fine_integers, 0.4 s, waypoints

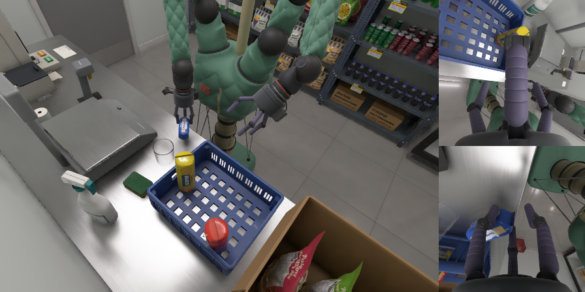R 394 31 59, 7 7 -100, -73 -67 -10, 52. L 464 344 305, 60 -34 -72, 57 -45 69, 102. Camera 898 579 832, -51 -35 -79, -64 76 8
39438,3092,5884,-27950,12240,-635,5233,46359,34438,30455,21866,11107,5401,10193

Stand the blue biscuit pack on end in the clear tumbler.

42717,4105,12077,-31814,8500,-3574,3483,46359,34438,30454,21871,11107,5405,10193
